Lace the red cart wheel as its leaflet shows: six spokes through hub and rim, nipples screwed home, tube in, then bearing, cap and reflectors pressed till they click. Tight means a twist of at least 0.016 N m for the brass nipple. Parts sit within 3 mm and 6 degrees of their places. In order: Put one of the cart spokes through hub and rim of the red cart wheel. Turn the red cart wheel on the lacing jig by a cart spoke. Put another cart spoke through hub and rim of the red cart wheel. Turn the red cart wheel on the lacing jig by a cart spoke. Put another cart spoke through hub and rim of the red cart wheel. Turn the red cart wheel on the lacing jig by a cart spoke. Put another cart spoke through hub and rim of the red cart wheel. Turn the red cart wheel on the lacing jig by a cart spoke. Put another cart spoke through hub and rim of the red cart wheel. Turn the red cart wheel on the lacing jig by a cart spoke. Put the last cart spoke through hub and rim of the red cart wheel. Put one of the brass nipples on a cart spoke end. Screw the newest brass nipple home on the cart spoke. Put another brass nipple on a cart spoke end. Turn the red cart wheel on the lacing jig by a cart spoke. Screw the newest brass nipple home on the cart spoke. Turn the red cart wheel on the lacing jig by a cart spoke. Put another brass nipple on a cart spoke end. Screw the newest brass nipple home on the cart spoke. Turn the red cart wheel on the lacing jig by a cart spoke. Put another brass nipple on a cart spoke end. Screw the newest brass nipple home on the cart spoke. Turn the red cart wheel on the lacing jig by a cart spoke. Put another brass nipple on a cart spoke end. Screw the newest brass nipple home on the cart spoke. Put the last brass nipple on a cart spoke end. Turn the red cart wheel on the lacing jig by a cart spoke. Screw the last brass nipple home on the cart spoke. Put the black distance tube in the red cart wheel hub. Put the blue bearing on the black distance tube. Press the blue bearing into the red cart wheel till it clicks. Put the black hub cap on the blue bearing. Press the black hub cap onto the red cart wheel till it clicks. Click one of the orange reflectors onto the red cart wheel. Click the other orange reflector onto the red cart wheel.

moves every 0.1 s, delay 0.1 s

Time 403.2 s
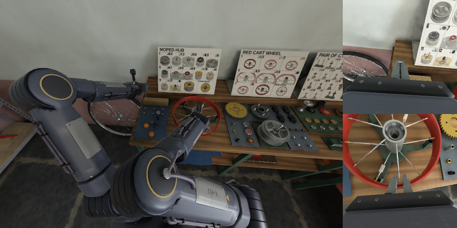C552 R540641340518590541598484492015e494552257 L457621409504556583600497497002e434541301 E505552

R505488504500492501500 L510488492494495496500e525488491
R506494506500492501500 L511491493494495497500
R505496505500492501500 L510494492493495497500
R506496505499489502500e522485511 L513494490491494496500
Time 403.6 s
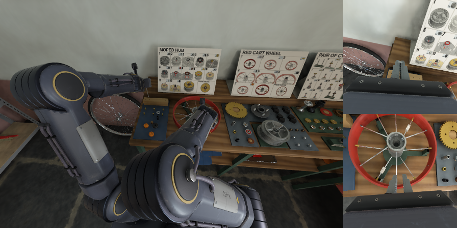C552 R542637343511590542599486504015e502545259 L461617407501563578600492505002e440538298 E505552

R508496508499485502500e532480517 L518493487488492494500e497501500
R511497510499483503500e540478520 L525496486486491493500e503501504
R511498510499483503500e542480520 L527499487486491494500e506503508
R510498510499482503500e541485519 L527502487486490494500
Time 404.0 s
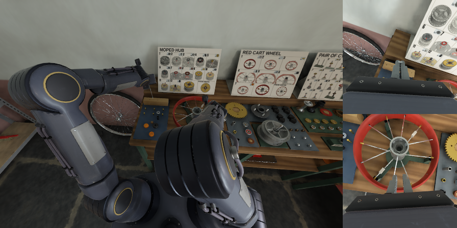C552 R545636347500591542596489525015e517537267 L469615402499575566597486518002e440538299 E505552

R510497510499482503500e539488518 L528504488486490493500
R511497510499482502500 L529506489486490493500
R510497510499483502500 L528507489486491493500
R510497509499483503500 L528508489486491494500
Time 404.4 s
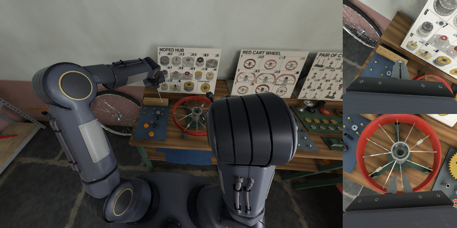C552 R550635352484592537585493553015e533533275 L482618397499589546591482538002e446541305 E505552

R510497509499482503500 L528509490486490494500
R510498510499482503500 L529509490486490493500
R509500510499483503500 L529508490487490493500
R506505511499484503500e514510526 L529508490487490493500
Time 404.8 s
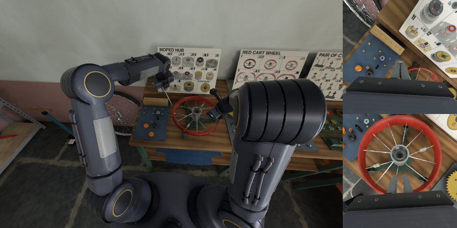C552 R554635357471591529568498574015e544534283 L495622393503596527582483555002e453547313 E505552

R502513511499486502500e508514529 L528509490486491494500
R497520511500490501500e504515528 L528509490486491493500
R492524509 L529508490487490493500
R492519504 L529508489486490493500
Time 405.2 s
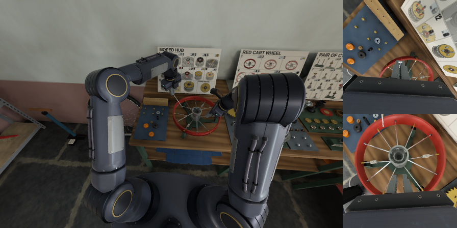C552 R553643361465591524556500583015e546539294 L507626389510599507571488569002e459554320 E505552

R496508501500500500500 L529509489486491493500
L525512489487491494500
L521515490488491494500
L517517490490493495500
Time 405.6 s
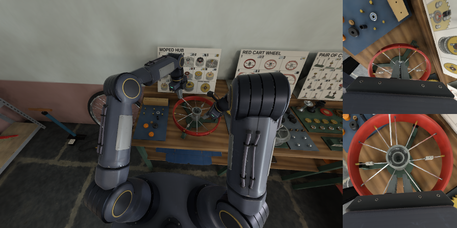C552 R552645362465591524556500583015e546540296 L518630385518598491561496579002e465562326 E505552

L513515491494496496500
L509509493497497498500
L503503496
hold
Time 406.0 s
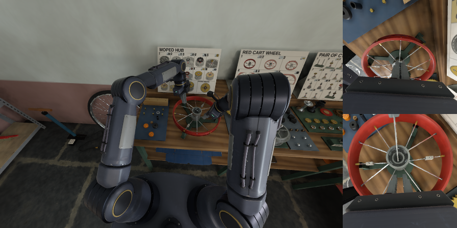C552 R552645362465591524556500583015e546540295 L523636382523596484556500583002e466565327 E505552

hold
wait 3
L498499499
hold
hold
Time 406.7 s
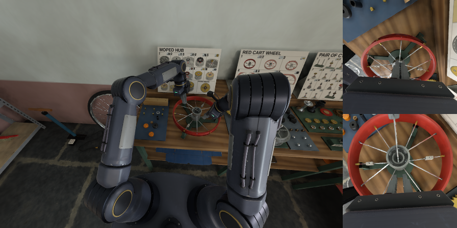C552 R552645362465591524556500583015e546540295 L522636382523596484556500583002e465565327 E505552

hold
R497499500 L502501498
R495498502 L504502497
R495498503 L504501497
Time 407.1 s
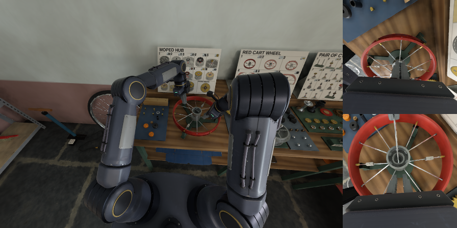C552 R551645363465591524556500583015e545541296 L523637382523596484556500583002e466565327 E505552

R496498502 L503500497
R497499501 L502500497
L502500497
L503500497
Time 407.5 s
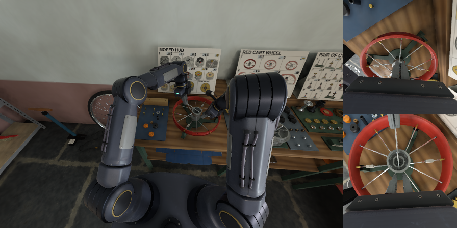C552 R550645364465591524556500583015e544541296 L525637381523596484556500583002e467565327 E505552

L504500496
L504500496
L504500496
hold
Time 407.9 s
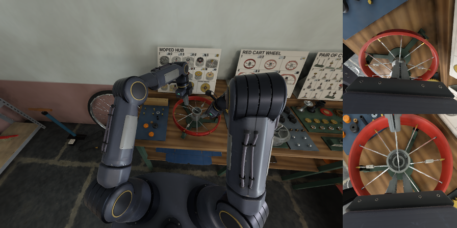C552 R550645364465591524556500583015e544541296 L527637380523596484556500583002e467564327 E505552

hold
L499500499
hold
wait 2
L506502495499500499500
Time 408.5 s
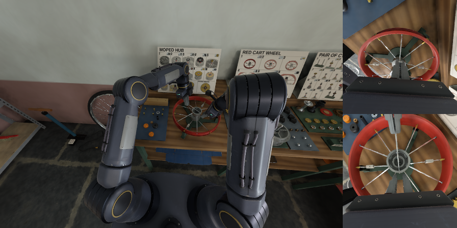C552 R550645364465591524556500583015e544541296 L527638380523596484556500583002e467565327 E505552

L512504490
L516506488499500498500
L516505488499500498500
L511504491
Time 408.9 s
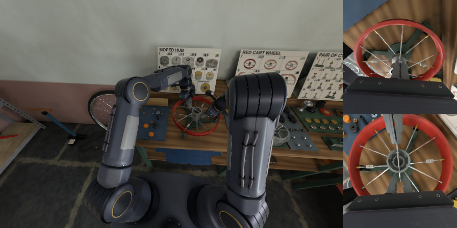C552 R550645364465591524556500583015e544541296 L533640376526595483556500583002e469565327 E505552

L507502494499500499500
L503501497
hold
hold
R500499499500500500485
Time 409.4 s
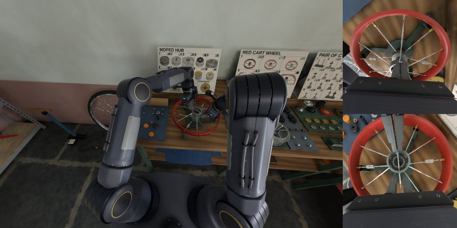C552 R550645364465591524556500583015e544541296 L535641374526595482556500583002e470565327 E505552

hold
hold
hold
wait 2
L500500499501500500515
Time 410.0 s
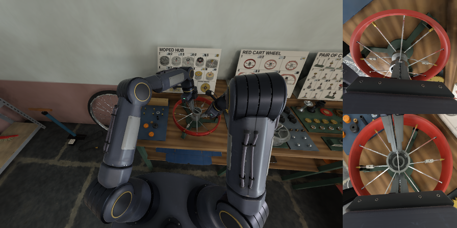C552 R550645364465591524556500583002e544541296 L535641374526595482556500583002e470565327 E505552

L500500499501500500514
hold
L500500499500500500500
hold
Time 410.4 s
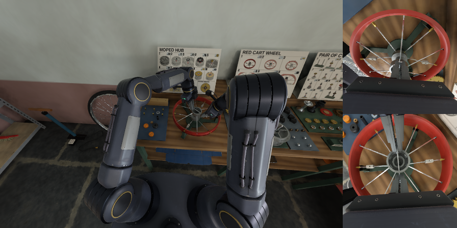C552 R550645364465591524556500583002e544541296 L535641374526595482556500583016e470565327 E505552

hold
R502500497 L494491502500499499500
R506501494 L484475507500496498500e484493498
R512502491502500499500 L477470509501492496500
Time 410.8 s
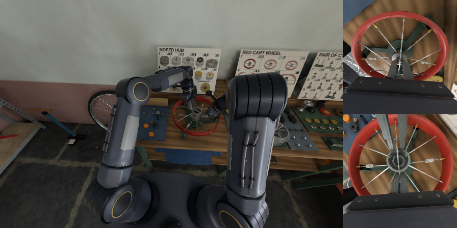C552 R552645362465591524556500583002e545540295 L530634376529594483553499585016e467563326 E505552

R517504488506501496500 L476481505501488494505
R520505486509503494500e510491488 L477494501501485493500
R520504486510503494500e511491487 L479501499501484492500
R517503488507502495500e512494490 L481504499501484492500
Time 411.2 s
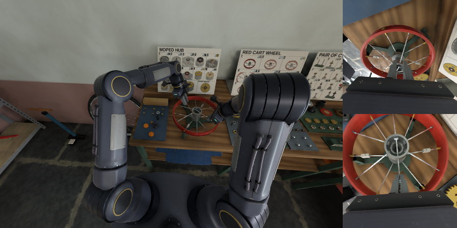C552 R560647358472589535558487580002e550537291 L522632377540591491535493593021e454556322 E505552

R513503490 L482505499501484492500
R509502492 L482505499501483492497
R506501494 L481504499501483492500
R504500496 L481504499501484492500
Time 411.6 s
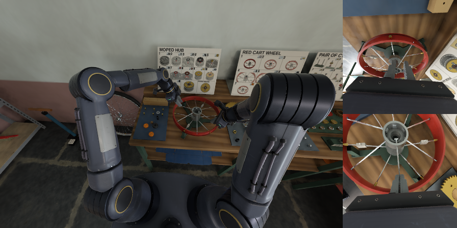C552 R565649354475589537559483579002e554536289 L513635377553585506506489599018e443551316 E505552

R504500497 L481505499501484492500
R504500497 L482505499501484492500
R503500497 L482504499501485492500
R502500497 L482504499501485492500
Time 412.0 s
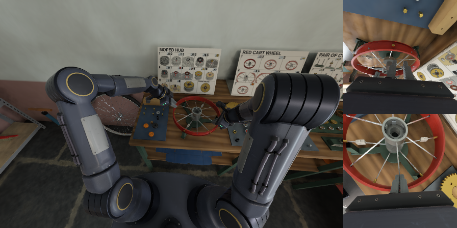C552 R566649353474589537559484579002e556536289 L506637377559578519484488598018e433549311 E505552

L482505499501484492500
L482505499501484492500
L482505499501484492500
L481504499501484492500
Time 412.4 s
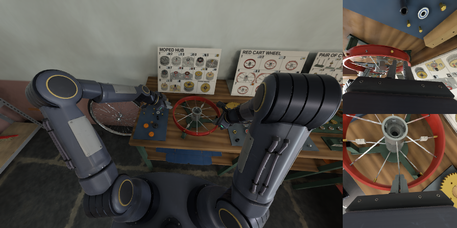C552 R566649353474589537559484579002e556536289 L497639377561570537457490590018e424549308 E505552

L481505498501484492500
L482505499501484492500
L482506499501483492500
L483509500501484492500
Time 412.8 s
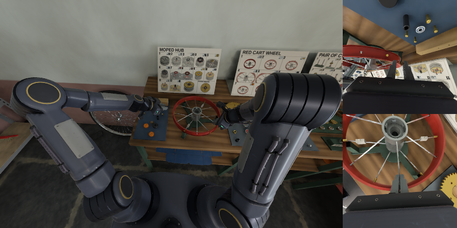C552 R566649353474589537559484579002e556536289 L489642377558562553435496576018e411555305 E505552

L484514501501484492500
L490520504501488494500
L500525506501494497500
L505521505e497526516
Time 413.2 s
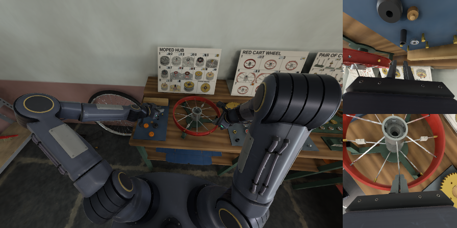C552 R566649353475589537559484579002e556536289 L487652379554557561425500566018e400572309 E505552

L503511502
hold
hold
hold
hold
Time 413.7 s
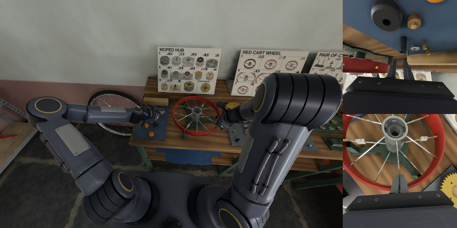C552 R566649353475589537559484579002e556536289 L487653380554557561425500566018e400575311 E505552

hold
L501499499
hold
L501499499
hold
hold
R501499499500500500515
R501499499500500500513
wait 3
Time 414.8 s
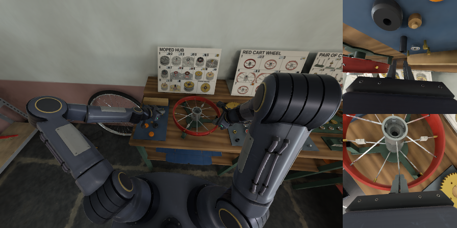C552 R567649353475589537559484579013e556536289 L487653380554557561425500566018e400575311 E505552

hold
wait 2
R499496499
R496479500498503499500
R492463502494508498500e466491481
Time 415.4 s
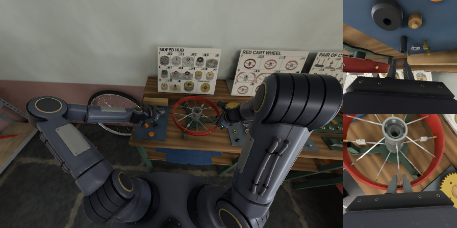C552 R565643353477590536561485578015e553534286 L487653380554557561425500566018e399575311 E505552

R483463505487516496500e441501491
R475472508481524495500e425516504
R471478510478528493500e426528513
R471482509478529493500e440534519
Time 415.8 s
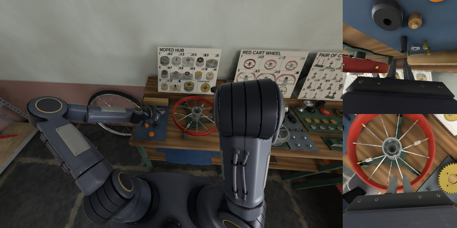C552 R557632357491598518581496558015e526540285 L487653380554557561425500566018e400575311 E505552

R471485507479530494500e457535523
R471488506480531496504e471534526
R472493504483533498500e483530525
R473498502486534500500e490524521
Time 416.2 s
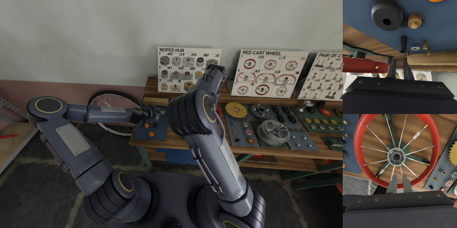C552 R542626360500599489600501509015e512553294 L487653380554557561425500566018e400575311 E505552

R474502499490535502500e493519515
R474505498493536502497e493514508
R475507497495536502500e492511504
R476507497496536502500e491509501
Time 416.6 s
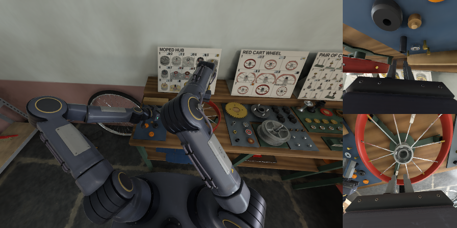C552 R531629359489598482590502457018e508560298 L487653380554557561425500566018e400575311 E505552

R477507497497536503500e490508498
R476509497497537503500
R477512497496535502500
R477517497496532502500
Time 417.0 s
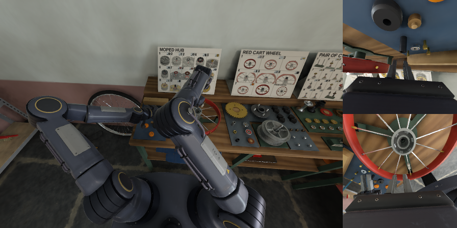C552 R520634358477596485555500417016e504563296 L487653380554557561425500566018e400575311 E505552

R484523497498520501500e487512498
R492528497499509501500e489515502
R498519497
hold
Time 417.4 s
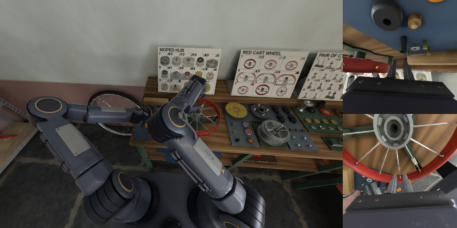C552 R517643357474596487544500410016e499567296 L487653380554557561425500566018e400575311 E505552

R501499499501500500500
hold
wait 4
R502499498
hold
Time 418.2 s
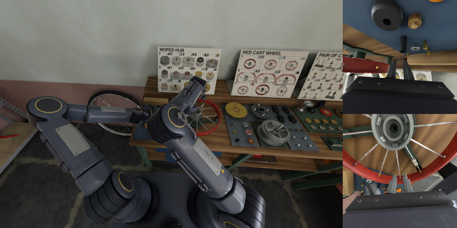C552 R517643357474596488544500410016e499567296 L487653380554557561425500566018e400575311 E505552

R501499499
hold
hold
R500506499 L501508499
R498512499 L500517499
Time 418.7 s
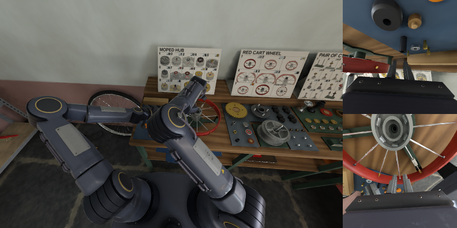C552 R517644357474596488544500410016e499567296 L487656380554557561425500566018e399576312 E505552

R498515499 L500518499
R499512499 L501513498
R500507499 L501507498
R500502499
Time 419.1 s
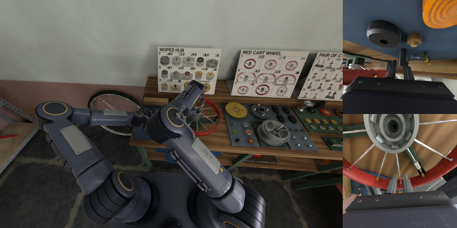C552 R516649357474596488544500410016e499569297 L487661379554557562425500566018e398583314 E505552

hold
R501499499500500500484 L501499499500500500482
hold
hold
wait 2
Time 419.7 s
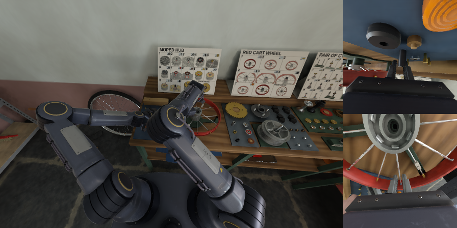C552 R516649357475596488544500410002e499570297 L487661380554557561425500566008e398583314 E505552

hold
hold
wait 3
R500499499500500501500 L501490499
R499498499 L501480499501501501500
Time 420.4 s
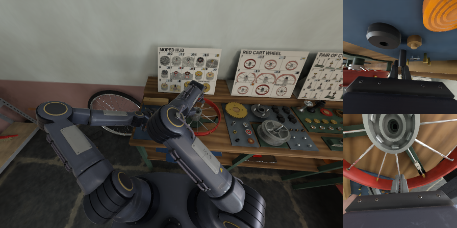C552 R516649357474596488544500410002e499569297 L487659380554557562425500566008e398582313 E505552

R499498498499499501500 L501466499507509507500
L501457498515519513500
L502460494519524516500
R500500499 L503470490519525517500
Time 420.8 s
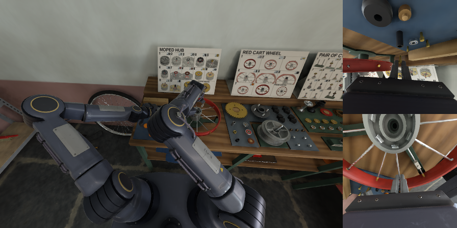C552 R516648357474595486544499410002e499569298 L487644379559556559444476579008e401566306 E505552

L504481486520525518500
L504488484520526518500
L504493482520526518500
L504495481520526518500
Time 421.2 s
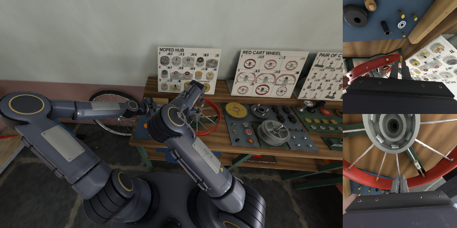C552 R516649357474596487544499410002e499569298 L489638372565556551487442580008e401561300 E505552

L504497481520526517500
L504498482520526517500
L504499482521526516500
L504501483521525515500
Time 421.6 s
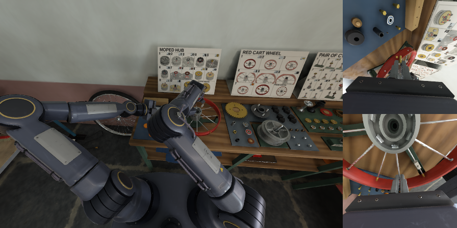C552 R516649357474596487544500410002e499569298 L490637365568559543532423555008e398562297 E505552

L504503483522525514500
L504504483523526513500
L504506484523527511500
L504508485523527510500e482529503
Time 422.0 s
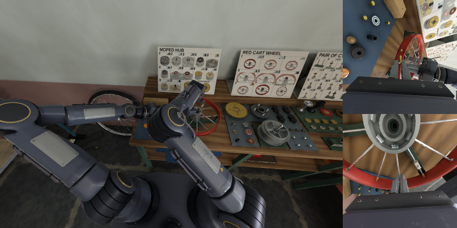C552 R516649357474596487544500410002e499569298 L491639358572559535561421509008e393568297 E505552

L504509486523527510500e483531504
L504509486523526510500e486530504
L504510486523526509500
L504510486523526509500
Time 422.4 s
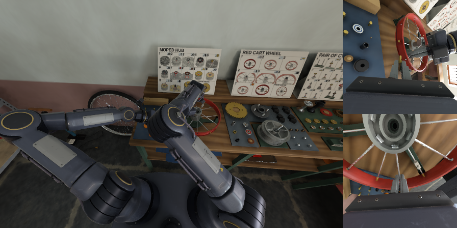C552 R516649357474596487544500410002e499569298 L493644352576559526564437457008e386581298 E505552

L504509486524526509500
L505509487523526510500
L509512492520523509500
L513514498516518506500
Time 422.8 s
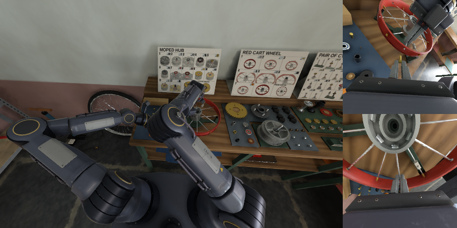C552 R516649357474596487544500410002e499569298 L495648348576562519550463422008e385591301 E505552

L514512502510512504500
L513507504505506503500
L512502504e509503513
L509498503501500500500e506502508
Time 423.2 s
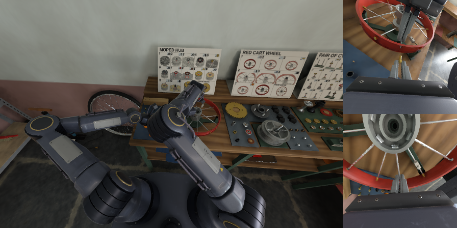C552 R516649357474596487544500410002e499569298 L500652349575564515538476411008e388594308 E505552

L505498501
hold
L501499499
hold
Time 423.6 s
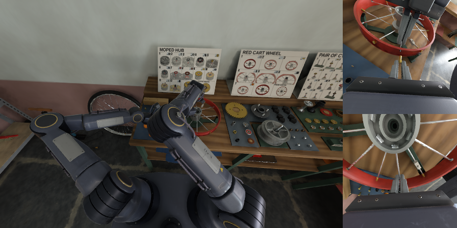C552 R516649357474596487544500410002e499569298 L502652350575564515538477411008e389594309 E505552

hold
R499499499 L503499501
R499500498 L505499503
L506499502
L505498501
